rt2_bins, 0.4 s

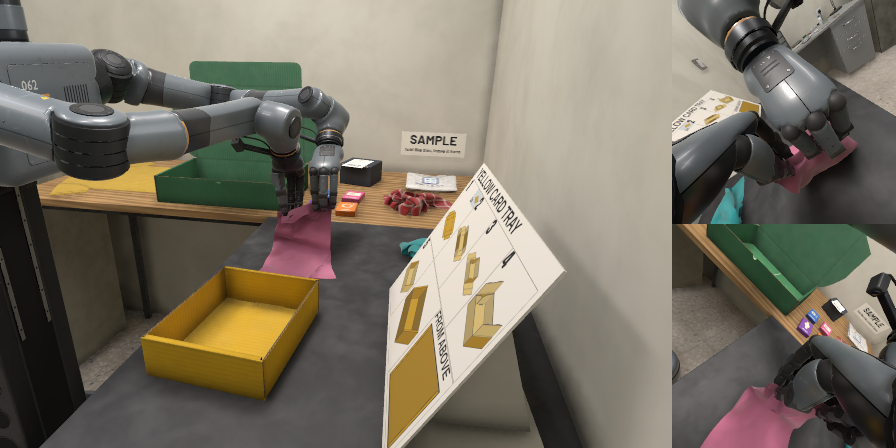R 534 136 110, 4 -11 -99, -9 99 -11, 0, tips 16 39 123, 24 54 125, 6 54 125, -13 48 121. L 611 150 121, 1 -14 -99, -10 99 -14, 0, tips 16 -37 125, 24 -53 126, 6 -52 126, -13 -47 121. Base. Camera 798 -814 444, -14 92 -35, 99 16 1

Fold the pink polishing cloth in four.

0 131 151 110 132 129 128 255 128 128 128 128 128 128 128 128 128 128 128 128 132 151 111 126 129 128 255 128 128 128 128 128 128 128 128 128 128 128 128 128 128 128
